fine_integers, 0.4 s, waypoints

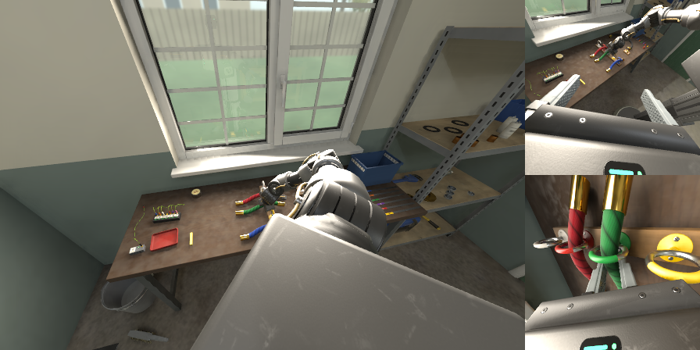R 400 -669 48, 34 -35 -87, -68 55 -49, 23. L 552 41 543, -23 -84 -49, -97 23 5, 110. Camera 91 -75 834, 36 -67 -64, -88 -48 0
39972,-66867,4755,-12179,26156,-7141,2266,55210,4148,54270,13730,-16883,7398,11000

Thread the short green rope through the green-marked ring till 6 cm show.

39807,-66926,4824,-12207,26176,-7159,43,55229,4166,54265,13727,-16881,7399,11000
